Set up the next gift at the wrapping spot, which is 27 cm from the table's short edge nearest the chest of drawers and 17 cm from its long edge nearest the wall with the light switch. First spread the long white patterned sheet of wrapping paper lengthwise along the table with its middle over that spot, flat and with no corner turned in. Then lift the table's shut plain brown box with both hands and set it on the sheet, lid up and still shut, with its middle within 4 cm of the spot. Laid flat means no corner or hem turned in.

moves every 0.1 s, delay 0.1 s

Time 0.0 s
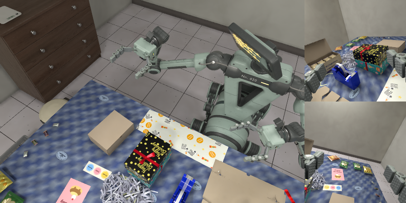C552 R472641399441507420419490558116e502714483 L582682343402507481481501598116e695745353

hold
R500501499
R502503496500499499500
R505508491501498497500
R508514485502498494500e498499495
R511520479503497492500e498499493
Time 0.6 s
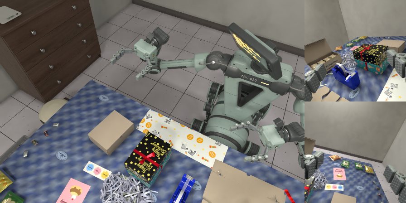C552 R473643397442509419418491557116e502715483 L582682343402507481481501598116e695745353

R515525474504496490500e498499492
R520530472505495489500e498498491
R524535469506495487500e497498490
R527540468508495486500e496497489
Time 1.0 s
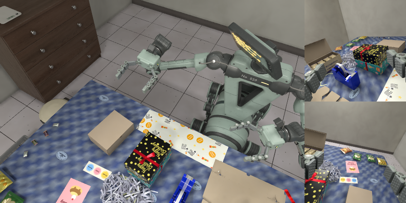C552 R482656385450524417414501552116e501714478 L582682343402507481481501598116e695745353

R530543469509495485500
R534547472510496484500
R536550475512497484500e497496487
R538552479513498485500e497494488
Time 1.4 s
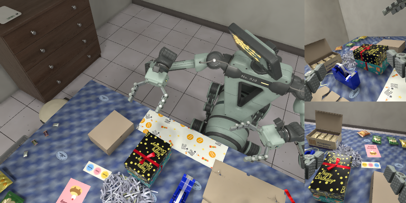C552 R494673373461543418413512548116e500713473 L582682343402507481481501598116e694745353

R538553485514500486500e497494487
R538552490515501487500e497495485
R536551495515502488500e497493487
R533549501515503490500e498492488
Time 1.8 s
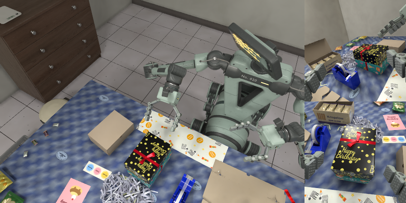C552 R513698366473569432417520553116e498710466 L582682343402507481481501598116e694745353

R530546506516504492500e497492489
R527542510515504493500e498492490
R523538513514505495500e498493491
R519534514514506496500e498492489
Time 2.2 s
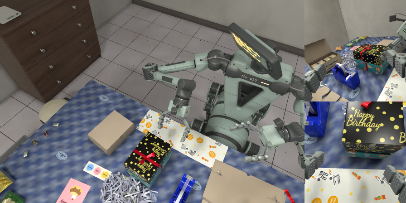C552 R524716369477583449423516561116e498707462 L582682343402507481481501598116e695745353

R515530515513505497500e499493491
R512525515511505498500e499493493
R509520514509504499500e499495495
R507515511507503500500e499496496
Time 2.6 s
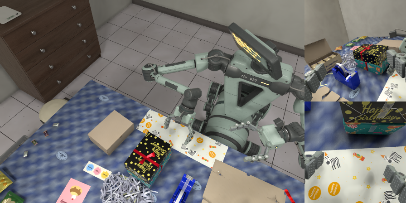C552 R531730375477592468429506570116e497704458 L582682343402507481481501598116e695745353

R505510509505503500500e500498496
R503506506503502500500e500498498
R501503502
hold
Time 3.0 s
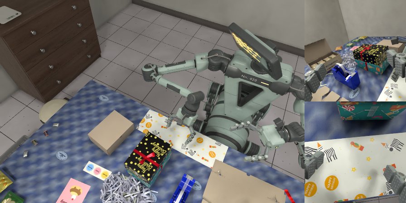C552 R533735380475594476432500573116e497703457 L582682343402507481481501598116e695745353

hold
R500500500500500500460
R500501501500500500460
R500502501500500500460e499494502
R500503501e498491504
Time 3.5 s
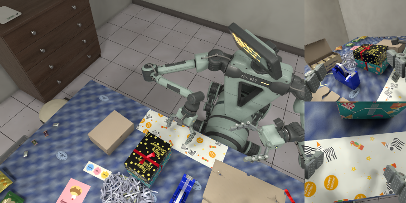C552 R533735380475594477432500573116e497703457 L582682343402507481481501598116e695745353

R501504502500500500460e500495502
R501506502500500500464e500499503
R501508502
R500507501
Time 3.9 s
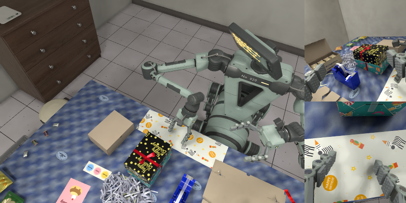C552 R533737380475594477432500573076e496701459 L582682343402507481481501598116e695745353

R500506500
R500504500
hold
hold
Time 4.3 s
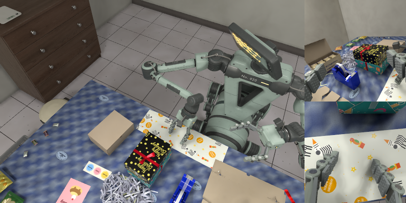C552 R533740381475594477432500573070e496701460 L582682343402507481481501598116e695745353

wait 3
R500501500
R500502500
R500503500
R500503500
R501504500
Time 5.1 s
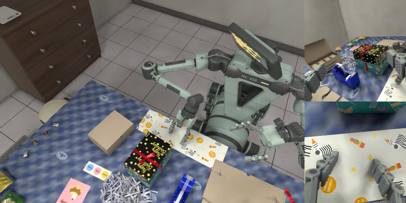C552 R533740381475594476432500573070e497702460 L582682343402507481481501598116e695745353

hold
hold
R500504500
hold
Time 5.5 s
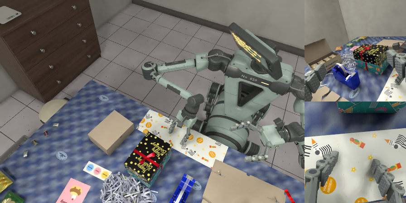C552 R533740381474594477432499573070e497702459 L583682343402507481481501598116e695745353

hold
R497504504
R492504510
R485504519
R477504527501500499500
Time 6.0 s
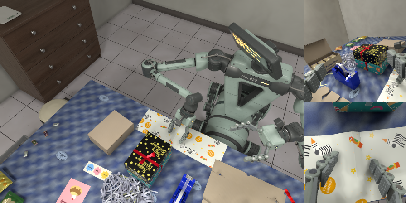C552 R531740383475594476432500573070e496701463 L583682343402507481481501598116e695745353

R470504533501500499500
R464504536
R460504535
R457504533501500500500
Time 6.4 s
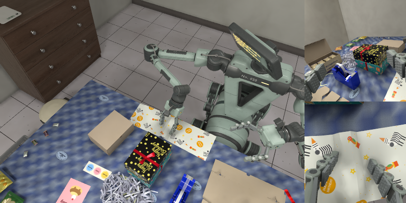C552 R518741396476594476432502573070e498693486 L583682343402507481481501598116e695745353

R455504532
R455504531
R455504530
R454504529502499501500e517485524
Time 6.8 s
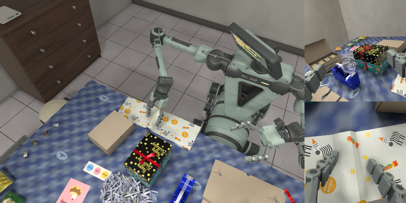C552 R499741409477594475431502573069e506681507 L583682343402507481481501598116e695745354

R453505529e515489519
R453505529501499501500e514489516
R453505529501499501500e511492512
R452505528501499501500
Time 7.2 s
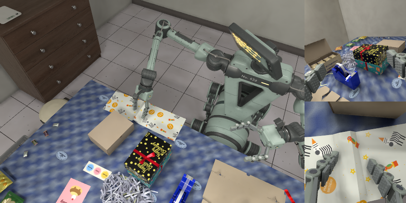C552 R479741420477594475430502571069e513674517 L583682343402507481481501598116e695745353

R453505527501498501500
R453505527502497501500
R452505527502496501500
R451506526501496501500
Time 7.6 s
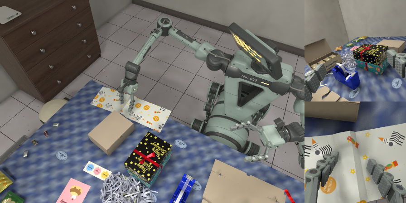C552 R459741430479594474427502568069e515673519 L583682343402507481481501598116e695745353

R452506526501497501500
R452506526501497501500
R452506526502496502500
R453506526502496502500
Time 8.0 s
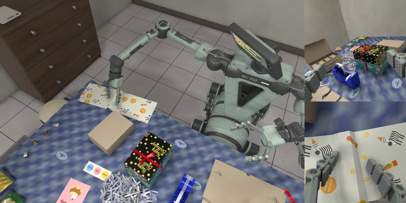C552 R439741440480594472423503564069e513675516 L583682343402507481481501598116e695745353

R458507523501497501500
R463507520501498501500
R473506515502498502500
R483506509
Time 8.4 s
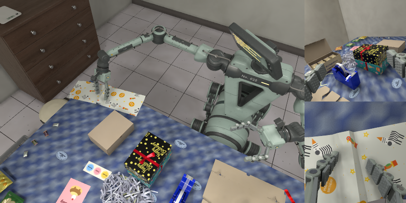C552 R423741449482594471420503560069e508680509 L583682343402507481481501598116e695745353

R490507505
hold
hold
R498507502
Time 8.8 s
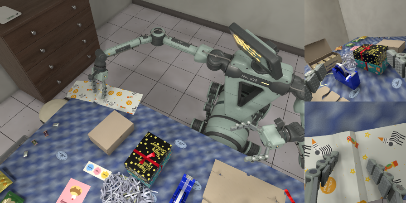C552 R420741450481594471419502559070e506681507 L583682343402507481481501598116e695745353

R499502500500500500500
hold
hold
hold
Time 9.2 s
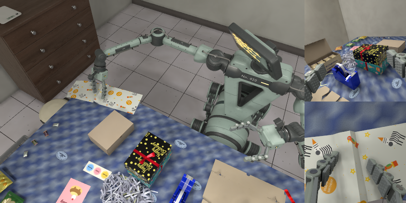C552 R420741450482594471419503559069e506681507 L583682343402507481481501598116e695745353

hold
R500501500
hold
hold
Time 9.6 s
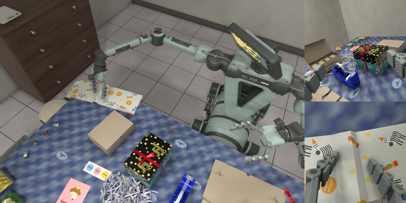C552 R420740450481594471419502559069e506681507 L582682343402507481481501598116e695745353

hold
hold
R500500500
hold
hold
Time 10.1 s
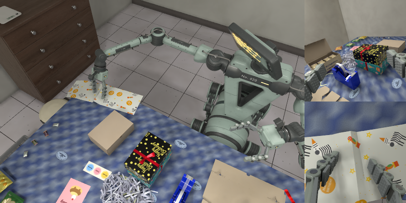C552 R420740450481594471419502559069e506681507 L582682343402507481481501598116e695745353

hold
R499502500500500500506
R498505501501500500500
R498507502
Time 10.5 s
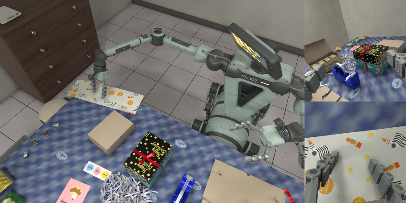C552 R419740450481594471419502559069e506681507 L583682343402507481481501598116e695745353

R499507501501500500500
hold
hold
hold
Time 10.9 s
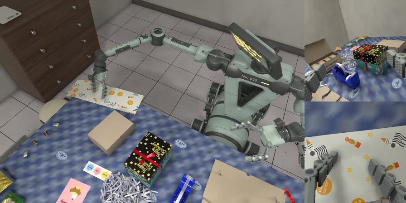C552 R419741450481594472420501559075e506681507 L583682343402507481481501598116e695745353

hold
hold
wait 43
R500504500501500500505
R500505500
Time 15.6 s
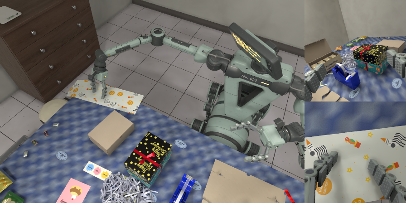C552 R419741450481594472420501559075e506681507 L583682343402507481481501598116e695745353

hold
hold
hold
hold
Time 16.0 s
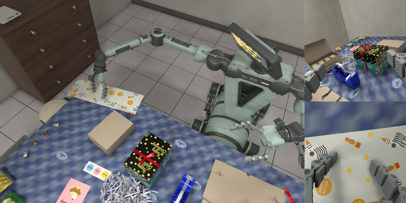C552 R419741450481594472420501560081e506681507 L583682343402507481481501598116e695745353

hold
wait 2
R500499500
R500494499
R500485494500498500500
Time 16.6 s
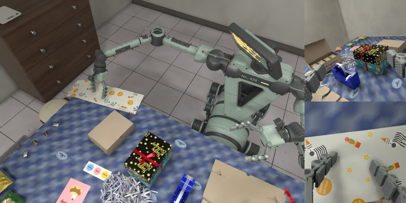C552 R419741450481594473420501560081e506681507 L582682343402507481481501598116e695745353

R502476489500497500500
R506472481500494500500
R510470472500490501500
R514471465500487500500
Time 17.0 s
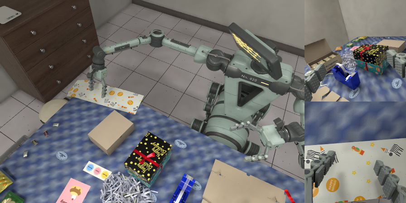C552 R421730444483594471416501553082e505682505 L582682343402507481481501598116e695745353

R517473460500486500500
R519479458500485500500
R519484456500485500494
R519491454500485500500
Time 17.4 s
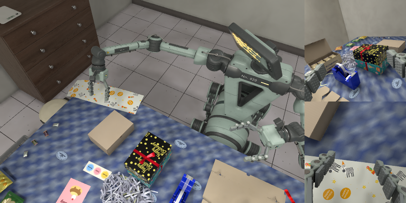C552 R429720427489594468406500534082e501685497 L582682343402507481481501598116e695745353

R520497453499485500500
R521501452499485500500
R521503452500485500500
R521504452500486500500
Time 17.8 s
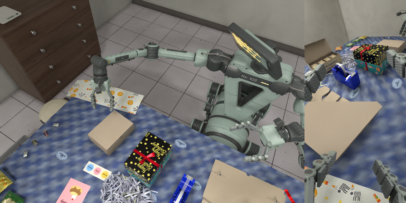C552 R439718406496594466401500512076e498689485 L582682343402507481481501598116e695745353

R521504454500486500500
R519503459499487500500e495502471
R515503465499489500500e497501475
R510502476499493500500e498501482
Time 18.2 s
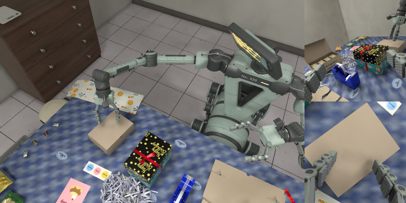C552 R448720385504594466401500489076e495692469 L582682343402507481481501598116e695745353

R506502486500496500500
R503500494
hold
hold
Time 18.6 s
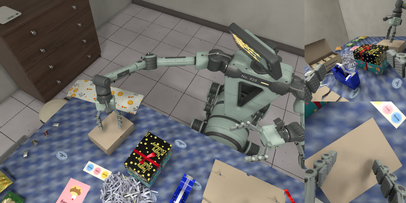C552 R450720382505594467401500486076e495692466 L582682343402507481481501598116e695745353

hold
hold
R499500500500504500500
R499501500500510500500
R498501500500517500500
